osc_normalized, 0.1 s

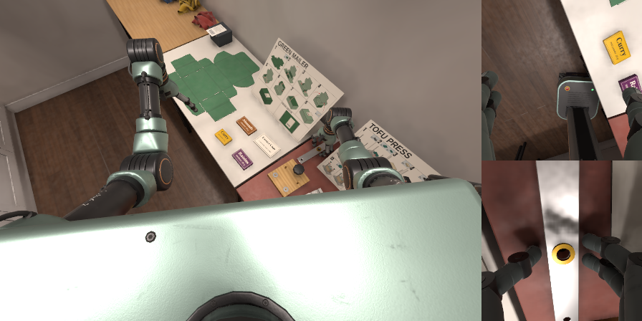R 479 -441 20, -10 -4 -99, -91 -41 10, 43, tips 0 -30 145, 12 29 147, -12 30 147. L 589 193 265, 0 0 -100, 0 -100 0, 126, tips 0 75 145, 12 -74 147, -12 -74 147. Base. Camera 113 -7 832, 39 -4 -92, -11 -99 0

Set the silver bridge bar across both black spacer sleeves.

[0.000, 0.000, 0.000, 0.000, 0.000, 0.000, 0.41, 0.000, 0.030, -0.001, 0.000, -0.038, 0.000, 0.000, -0.033, -0.002, 0.000, 0.000, 0.000, 0.000, 0.000, 0.000, -1.00, 0.000, 0.000, 0.000, 0.000, 0.000, 0.000, 0.000, 0.000, 0.000, 0.000, 0.000, 0.000]
